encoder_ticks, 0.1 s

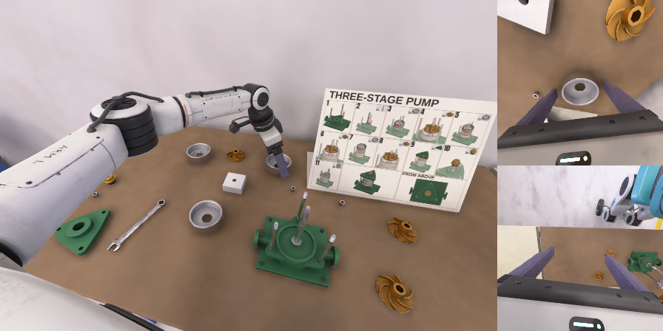R joints 16 110 19 110 -57 114 -152, 284 -421 315, 0 0 -100, 0 100 0, 128. L joints 84 20 -92 51 96 -66 -24, 665 120 25, 20 -28 -94, 80 60 0, 116. Torso joints 355. Base. Head 21 43. Camera 148 30 480, 69 26 -68, 36 -93 0
2227,3294,2267,3298,1395,3349,316,128,3009,2276,1007,2628,3145,1301,1770,116,355,0,0,2048,2286,2532

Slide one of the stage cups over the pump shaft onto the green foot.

2227,3294,2267,3298,1395,3349,316,128,3009,2278,1007,2631,3145,1301,1771,76,355,0,0,2048,2286,2532
